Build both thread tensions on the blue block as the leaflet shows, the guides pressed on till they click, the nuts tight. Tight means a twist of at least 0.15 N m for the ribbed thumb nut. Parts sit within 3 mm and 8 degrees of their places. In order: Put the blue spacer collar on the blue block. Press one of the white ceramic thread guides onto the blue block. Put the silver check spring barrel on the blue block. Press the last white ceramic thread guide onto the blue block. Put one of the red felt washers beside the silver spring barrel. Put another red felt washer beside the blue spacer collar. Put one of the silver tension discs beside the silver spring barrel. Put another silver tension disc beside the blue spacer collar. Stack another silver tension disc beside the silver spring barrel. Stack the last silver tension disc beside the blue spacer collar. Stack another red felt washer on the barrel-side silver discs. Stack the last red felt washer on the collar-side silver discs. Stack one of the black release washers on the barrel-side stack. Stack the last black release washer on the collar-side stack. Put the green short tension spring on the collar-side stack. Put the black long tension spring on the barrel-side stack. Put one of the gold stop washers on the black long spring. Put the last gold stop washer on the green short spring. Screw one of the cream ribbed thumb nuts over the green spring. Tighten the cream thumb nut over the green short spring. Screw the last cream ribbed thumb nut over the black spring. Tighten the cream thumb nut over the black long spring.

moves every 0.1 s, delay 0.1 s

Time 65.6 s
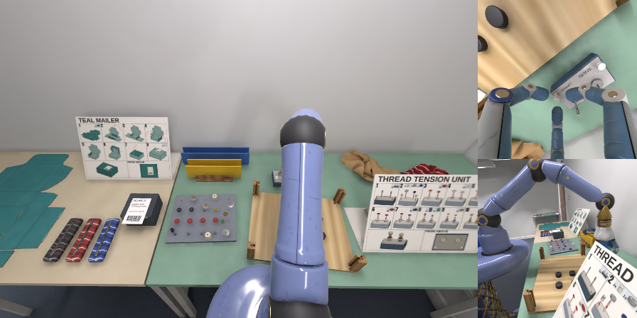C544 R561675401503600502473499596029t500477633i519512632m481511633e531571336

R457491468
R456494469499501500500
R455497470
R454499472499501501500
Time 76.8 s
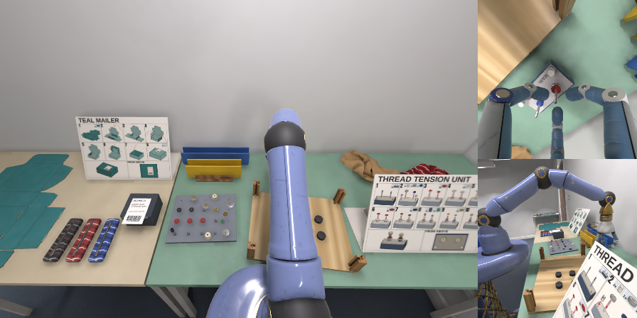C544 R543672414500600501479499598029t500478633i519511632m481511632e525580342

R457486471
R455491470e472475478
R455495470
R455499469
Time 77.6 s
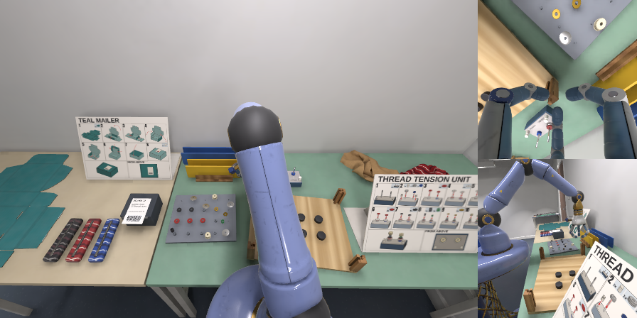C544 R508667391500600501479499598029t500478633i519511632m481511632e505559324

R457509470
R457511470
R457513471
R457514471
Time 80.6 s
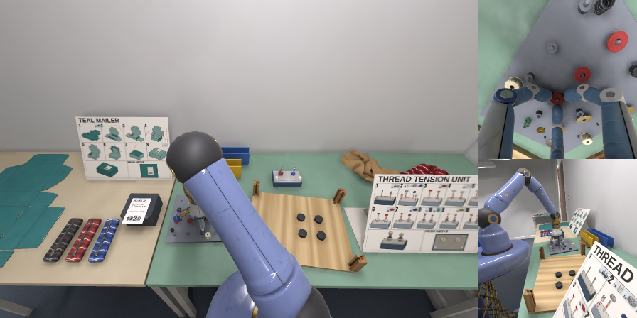C544 R461695359500600500480500598021t500483633i516510632m484509633e479567315

Rt500504500i496497500m504498500
Rt500500499i499500499m501500499
Rt500501498i496498497m504498497
Rt500502497i495497496m505497496
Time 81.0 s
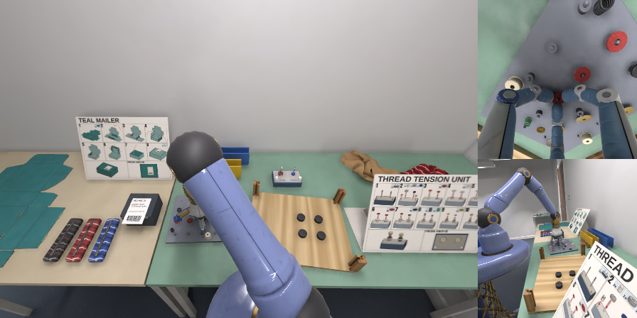C544 R461695359500600500480500598016t500485633i514508633m486508633e479567315

Ri496498497m504498497
hold
Rm504498498
hold
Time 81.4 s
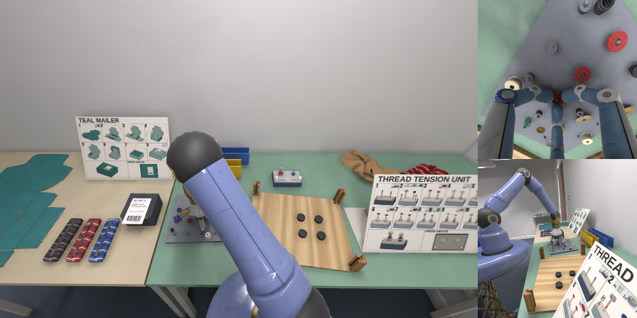C544 R461695359500600500480500598016t500484632i514508632m486508632e479567315

R500499500
R500496500
R500491500
R501485501e501492491
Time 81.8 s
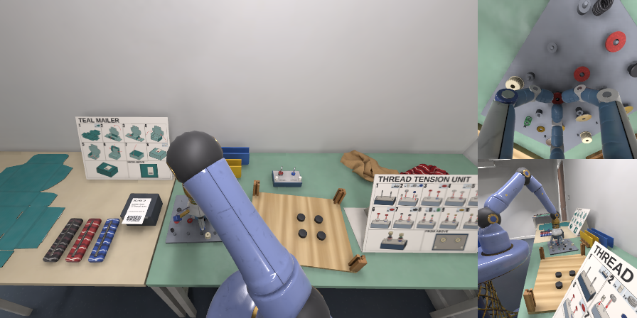C544 R461695359500600500480500598016t500484632i514508632m486508632e479567315

R505479503
R515474509500501500500
R528471516500502500500
R537472521500503500500
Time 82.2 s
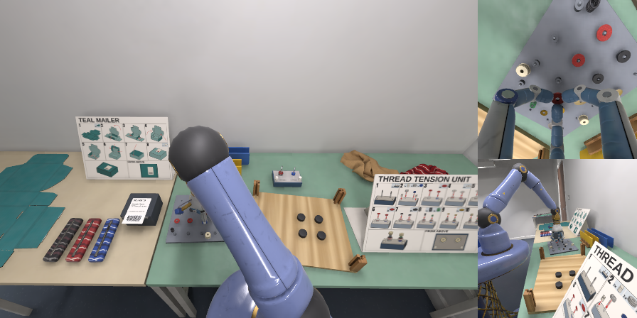C544 R465685362500600500481500598016t500484632i514508632m486508632e482562312

R542474524500504500500
R545477526499504499500
R546480526499503499500
R546483526500503500500
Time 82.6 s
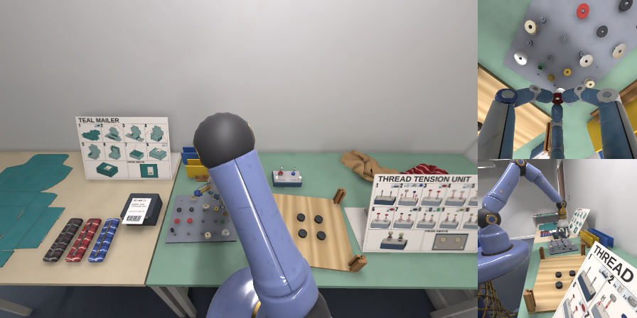C544 R483674372500600500486500599016t500484632i514508632m486508632e492556313

R546485527500503500500
R547486527500503500500
R547488527500503499500
R548490527500503499500
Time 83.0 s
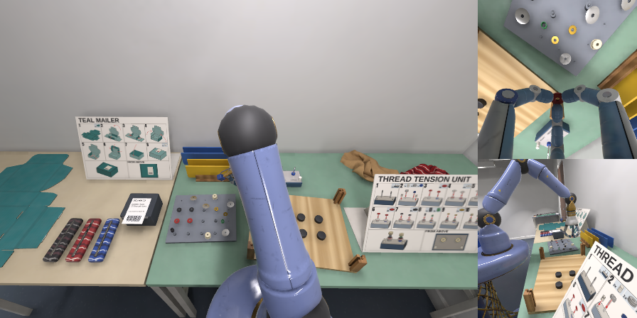C544 R502668383500600500490500599016t500484632i514508632m486508632e502556318

R548491527500504500500
R548492528501504500500
R548494528501503500500
R549496528500503500500
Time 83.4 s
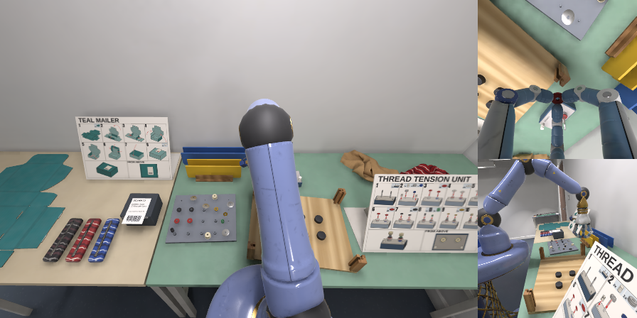C544 R520664393500600500495500600016t500484632i514508632m486508632e510560325

R549498528500503500500e520520522
R549500528501503499500
R547502527501503499500
R548505527501504500500t500502500i496497498m504497497
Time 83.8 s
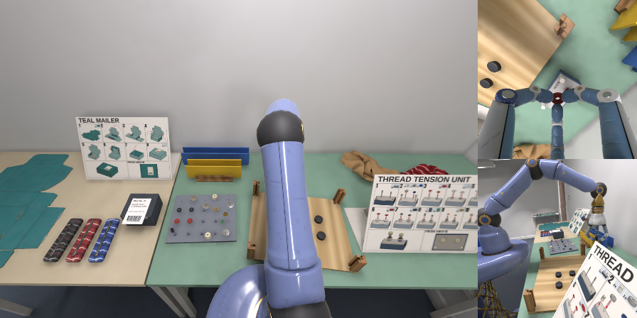C544 R543664406500600499499501600016t500484632i514508632m486508632e519568334

R546507526501504500500
R536510521501503500500
R525512515501503500500
R513512508
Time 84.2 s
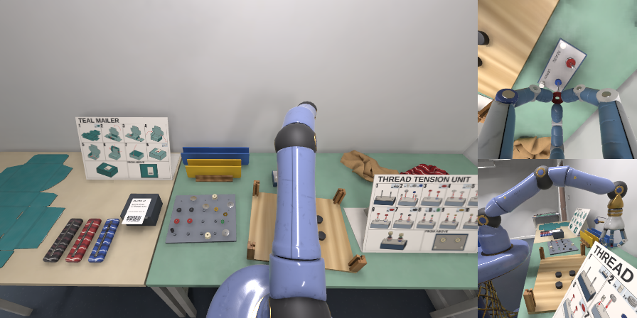C544 R560667416500600499504501600016t500484633i514507632m486507632e531582343

R505511503501502499500
R500507500
hold
hold
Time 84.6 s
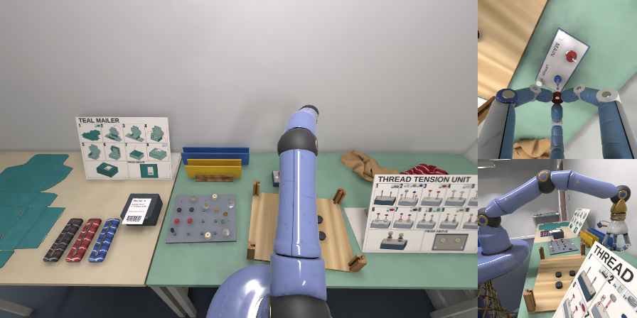C544 R563671417500600500507500600016t500484633i514507632m486507632e534586345

hold
hold
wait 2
R498509499
R497516499
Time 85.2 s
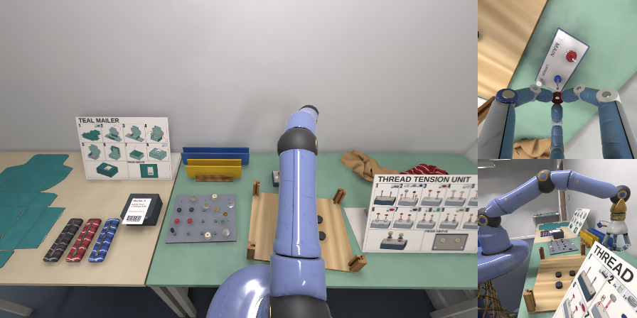C544 R563671417500600500507500600016t500484633i514507632m486507632e534586345

R499516500
R501510500t500503498m503498498
R502506500
R502504501
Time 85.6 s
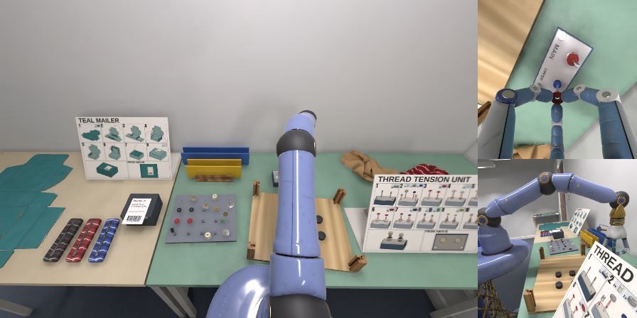C544 R562676417500600500507500600016t500484633i514507632m486507632e533588345

R501503501
R501502500
R500501500
hold
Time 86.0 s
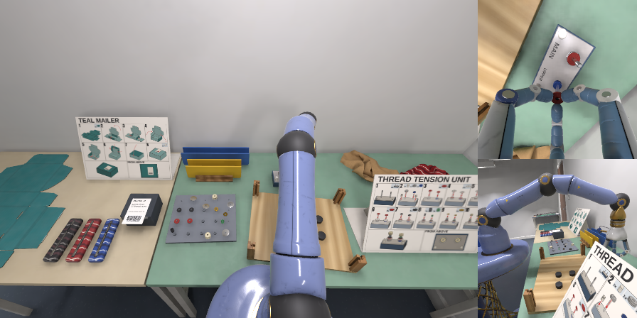C544 R563678417500600500507500600016t500484633i514507632m486507632e534589346

hold
hold
R500506500
R500512500
R500517500
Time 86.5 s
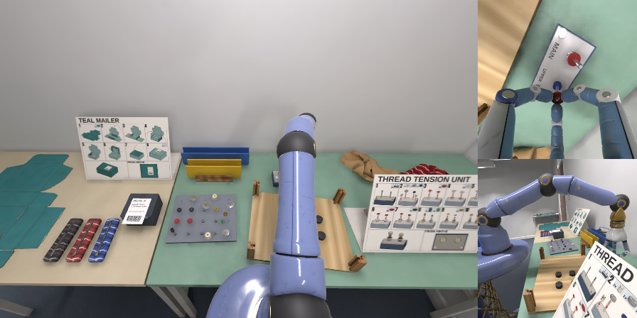C544 R563680418500600500507500600016t500484633i514507632m486507632e534590346

R500518499
R500515499
R500510499i497499498m502498499
R500505500t500501499i499500499m501499499
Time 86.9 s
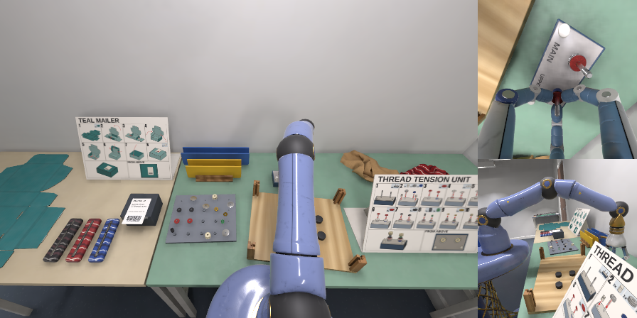C544 R563686417500600500507500600016t500484633i514507632m486507632e534593347

R500502500t500499500i501500500m499500500
Rt500498500i502501500m499501500
Rt500497500m498501500
Rt500495500i504503500m496503500
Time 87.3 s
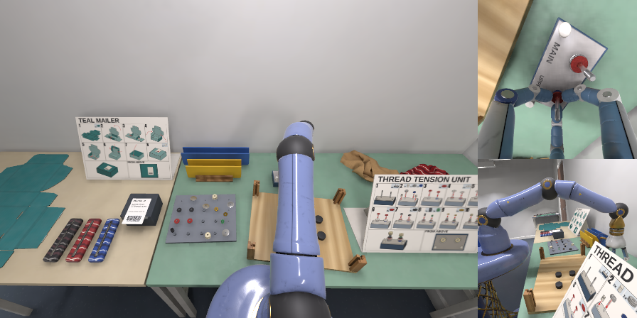C544 R563687417500600500507500600017t500483633i515508632m486507632e534594347

hold
hold
hold
hold
R500487500t500498500i502501501m498502501
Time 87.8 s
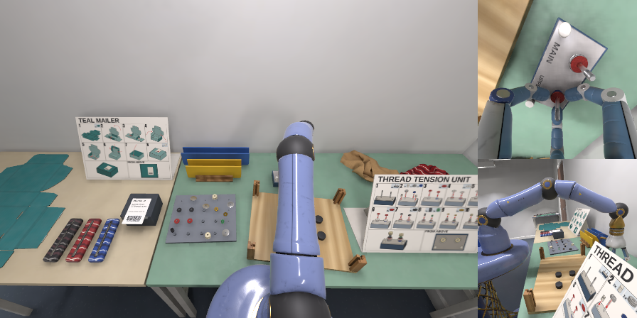C544 R563687417500600500507500600027t500478633i518510632m482510632e534594348

R498474499t500495500i504503501m495503501
R491463496i504503500m496503500
R482459491m497502500
R470464485499498500500
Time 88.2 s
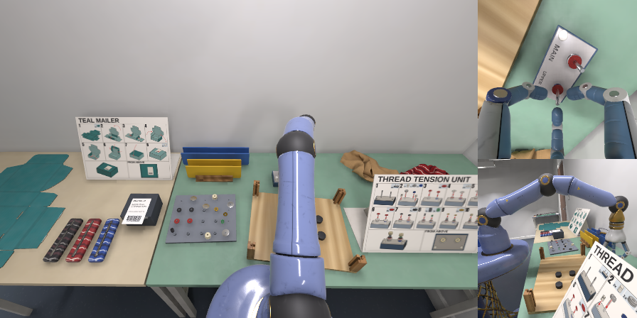C544 R561678417500600500507500600035t500474633i522513633m478512633e533588345

R460474479499495500500e471464481
R454483476499494500500e469467479
R452487475499494500500e471470478
R451490475499494500500e474474478
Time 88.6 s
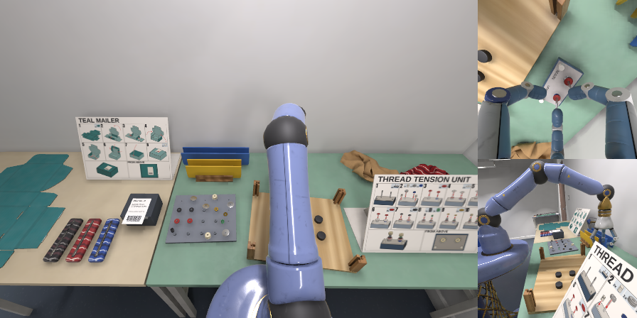C544 R546667409500600501501499600037t500473633i523513632m477513633e522572338

R451492475499493500500e476477478
R451495474499494500500e477481478
R451497475499494501500
R451500475499494501500
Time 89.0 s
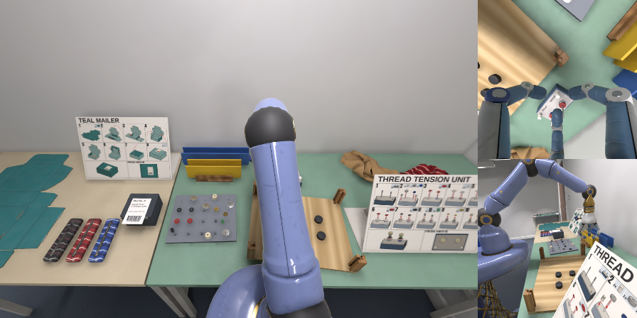C544 R526663398501600501492499600037t500473633i523513632m477513633e512562328

R451504475499494500500
R452509475499494500500
R454515476500494500500
R459525479500494500500
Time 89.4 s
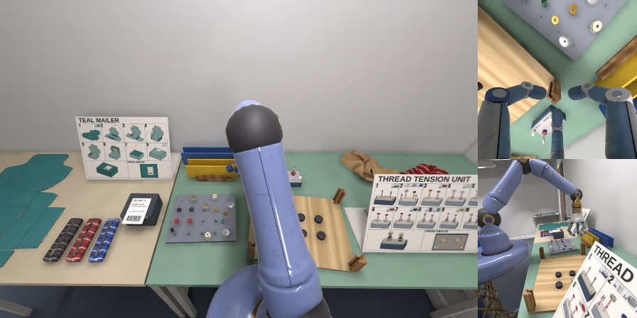C544 R505665388500600500484500599037t500473633i523513632m477513633e504557320

R465533482499494500500
R475539487499493501500
R485540491500494501500
R493533496500495501500
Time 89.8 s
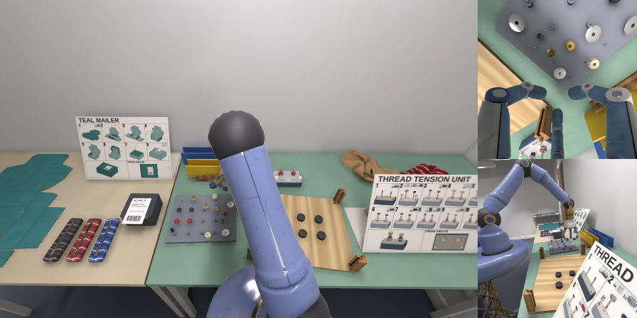C544 R490678380501600499475501597037t500473633i523513632m477513633e497561321

R497523498500496500500
R500512499
R501504500
hold
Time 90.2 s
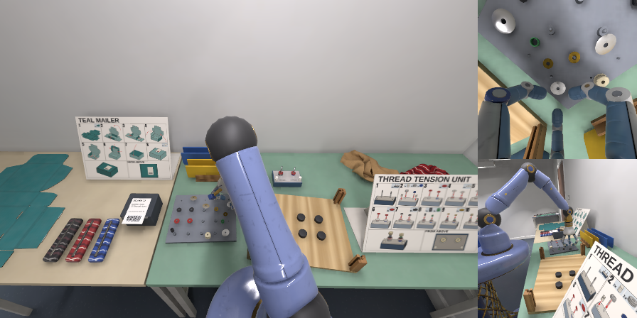C544 R488688379501600499469501595037t500473633i523513632m477513633e495566325

R500500500
hold
hold
R501508501
R501517502
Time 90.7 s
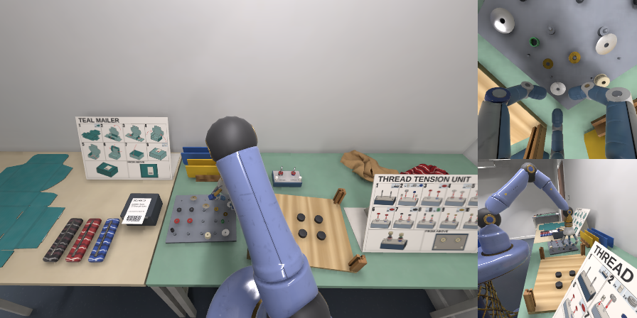C544 R488689379500600500469500595037t500473633i523513632m477513633e495566325

R501518501
R500514500
R500509500
R500507500
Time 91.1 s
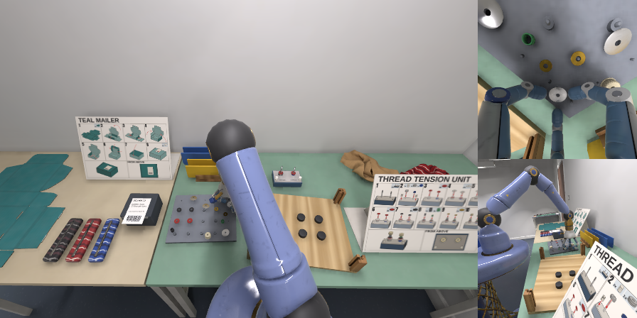C544 R489695380501600499470501595037t500473633i523513632m477513633e494570329

hold
R500501500
hold
Rt500507500i496498501m504498500
hold
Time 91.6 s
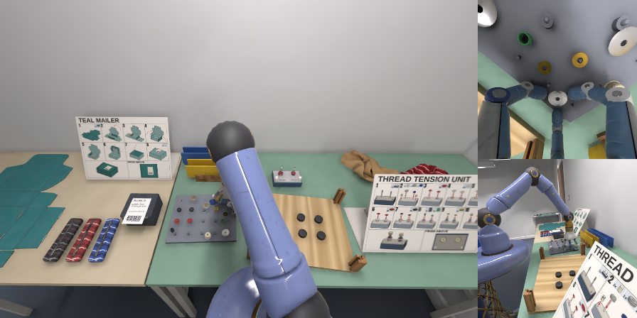C544 R488697380500600500469500595037t500473633i523513632m477513632e494571330

Ri496497500m504498500
Rt500503500i496497500m504497500
Rt500502500i496497500m504497500
Rt500503500i496498500m504497500
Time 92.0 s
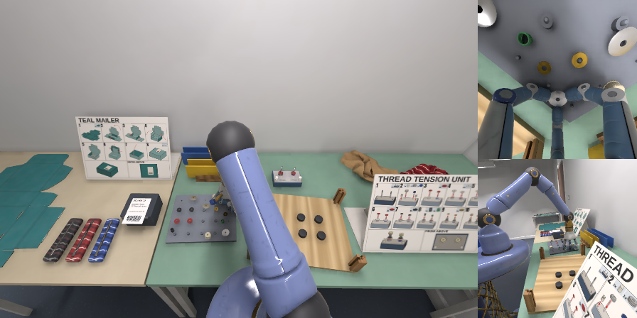C544 R488697380500600500469500595025t500480633i518510632m482511632e494571330

Rt500499499i499500499m501500499
Rt500501498i496498497m504498497
Rt500502498i495498497m505497497
hold
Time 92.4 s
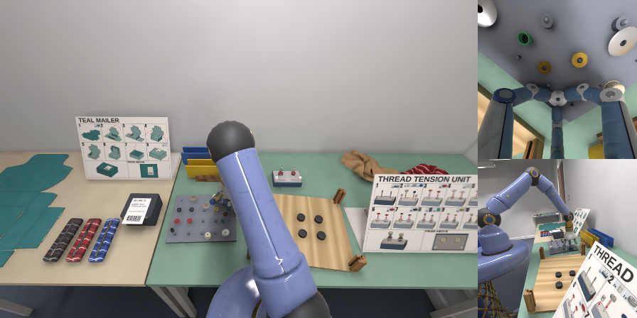C544 R488697380500600500469500595024t500481633i517510633m483510633e494571330

hold
hold
R500496500
R500492500
R500486500
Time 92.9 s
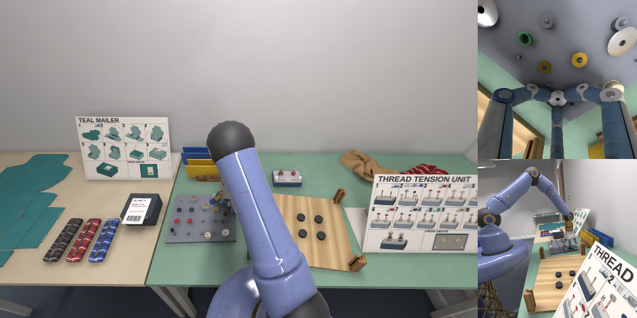C544 R488696380500600500469500595023t500481632i517510632m482509633e494571329

R501480501
R503470506e503486489
R508463513e506485489
R515461521e510488494
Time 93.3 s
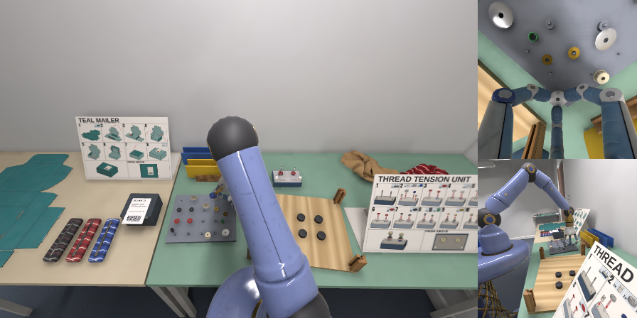C544 R489688381500600500469500595023t500481632i517510632m482509633e495566326

R522463528500501500500e514494501
R528469532e516500507
R533475534e518505512
R538480534e519509515
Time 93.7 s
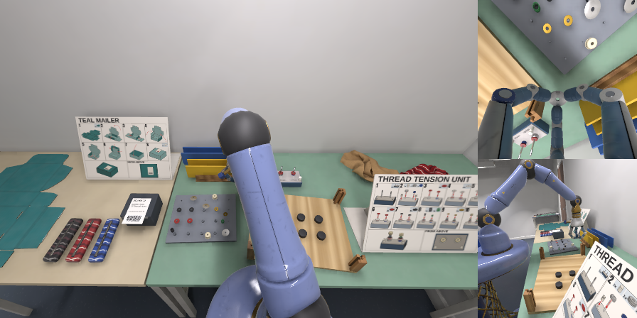C544 R497673391500600500470500595023t500481632i517510632m482509633e500563325

R541483533500501500500e520511517
R543487530e521513517
R545490527
R547493525
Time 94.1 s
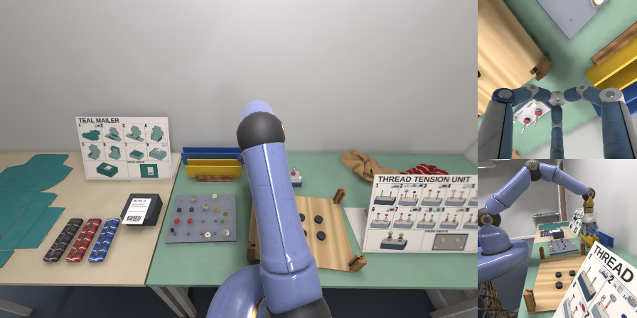C544 R517665406500600500471500596023t500481632i517510632m482509633e509567332

R548495523
R549499519500501500500
R548501515
R540504510
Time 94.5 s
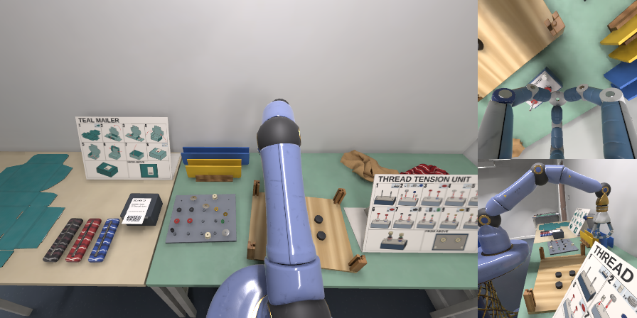C544 R534663414500600499471501596023t500481632i517510632m482509633e520575339

R529507506
R516509502
R506510501
R501506500
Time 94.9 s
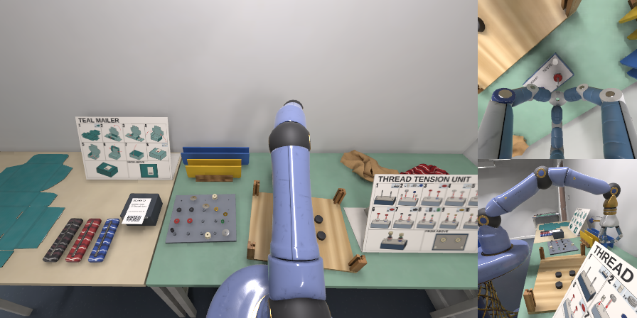C544 R548666417500600499472501596023t500481632i517510632m482509633e527580342

hold
Ri496498498m506498497
R499500500
hold
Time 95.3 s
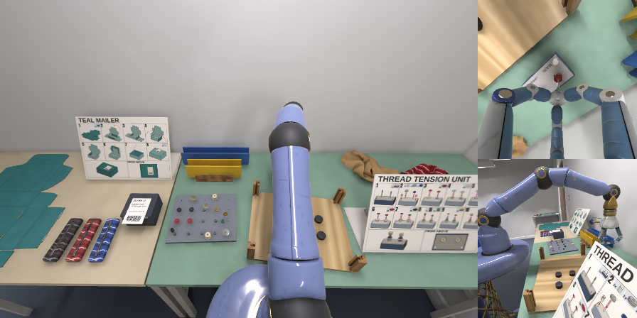C544 R548667417500600500472500596023t500481632i517509632m483509633e527581343

hold
hold
R499512498
R498522497
R498520499
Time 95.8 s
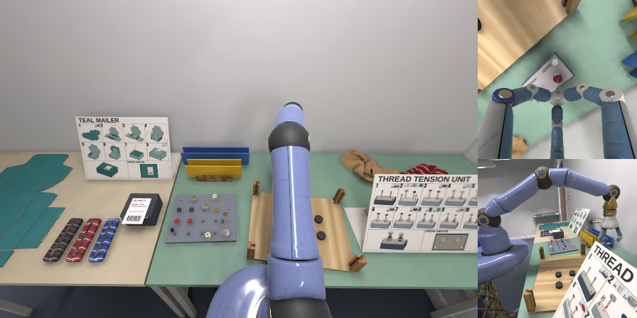C544 R547669417500600500472500596023t500481632i518509633m483509633e527581343

R500511501
R501506501
R501504501
R501503501
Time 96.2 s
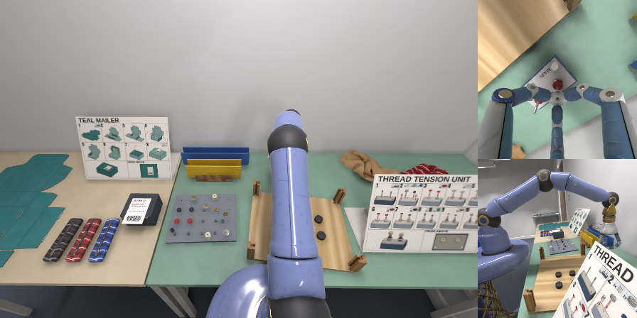C544 R547675417500600500472501596023t500481632i518509633m483509633e527584344

R501502501
hold
R500502500
R500502500
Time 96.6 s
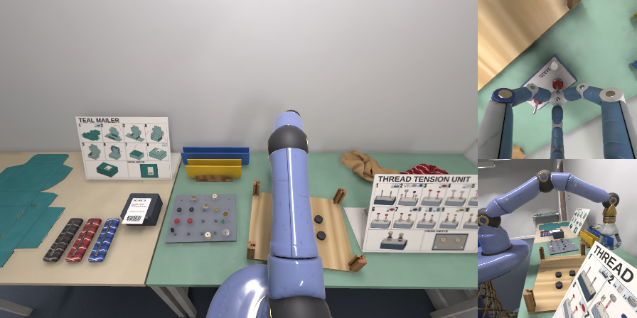C544 R548676418500600500472500596023t500481632i518509633m483510632e528585345

hold
hold
R499499499
R499497498
hold
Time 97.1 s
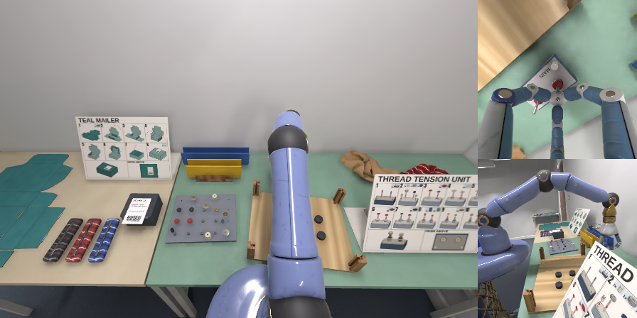C544 R547676417500600500472500596023t500481632i518509633m483510632e527584344

R500500499
R501502500
R502503501
R501502501
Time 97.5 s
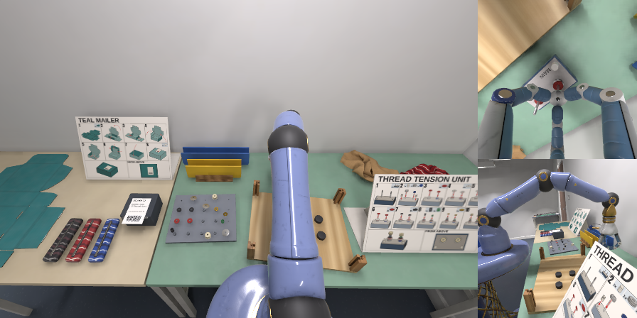C544 R547676417500600500472500596023t500481632i518509633m483510632e527584344

R501503501i494498497m504498498
hold
hold
hold
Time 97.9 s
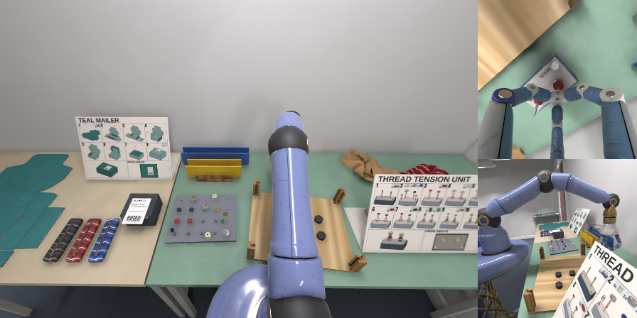C544 R548677417500600500472501596023t500481632i518509633m483509633e528585344

hold
hold
R500506500
R500513500
R500518500
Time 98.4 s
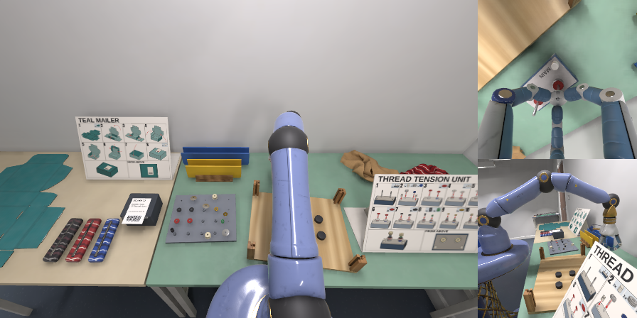C544 R548677417500600500472500596023t500481632i518509633m483509633e528585345

R500519500
R500515499
R500510499t500501499i496499498m503498498
R500505500i499500499m501499499
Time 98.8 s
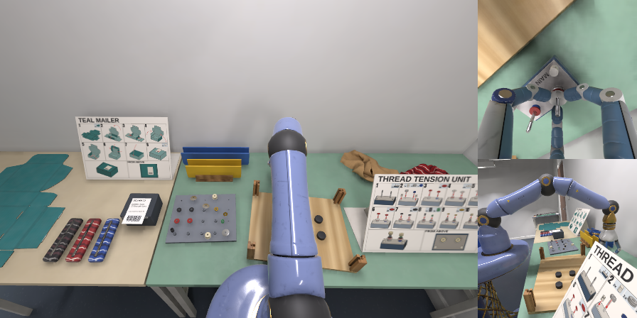C544 R548685417500600499472501596023t500481632i518509633m483509633e528589346

Rt500499500i501500500m499500500
Rt500498500i502501500m499501500
Rt500497500i502501500m498501500
Rt500495500i504503500m495503500
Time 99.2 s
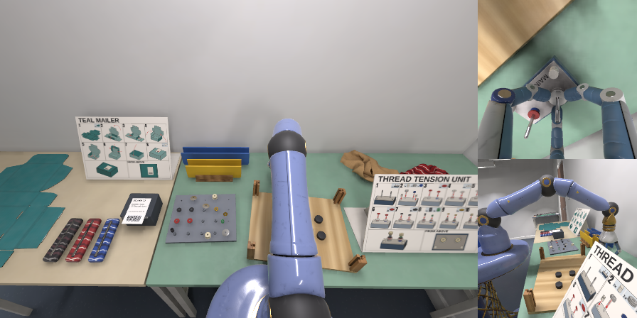C544 R548686417500600500472500596025t500480632i518510633m482509633e528590346

Rm496503500
hold
hold
hold
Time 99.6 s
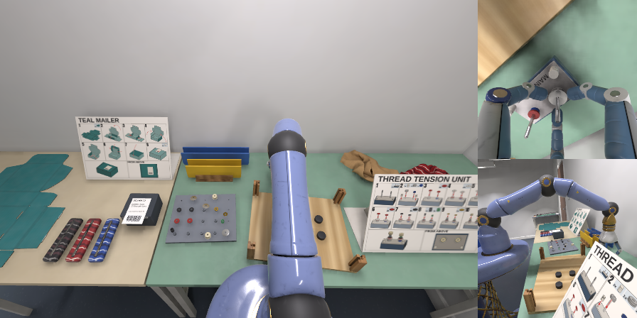C544 R548686417500600500472500596035t500475632i522513633m478513633e528589346

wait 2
R500488500t500499501i501501500
R498475499
R489466496t500499500
R477465493
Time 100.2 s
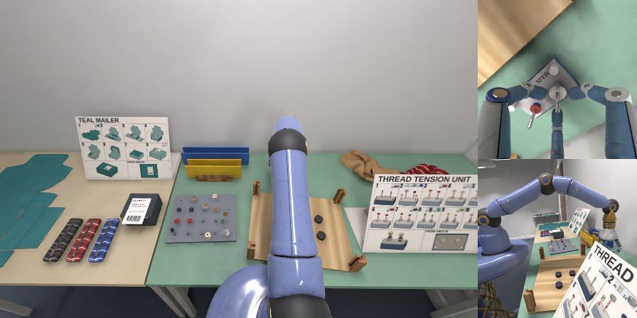C544 R547681417500600500472500596036t500474633i523513633m478513633e528587345

R463473490499501500500
R454483487497501500500e472483489
R450491485496501500500e471489491
R449495485496500501500e473491491
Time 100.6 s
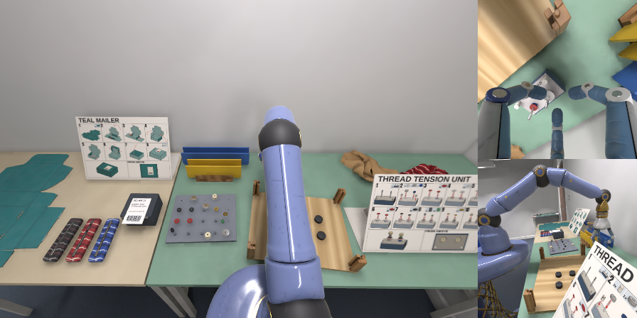C544 R534670413500600499473501596037t500474632i523513633m478513633e519577340

R449498484496500501500
R448500484496501501500
R448502485496501501500
R449503485496500501500
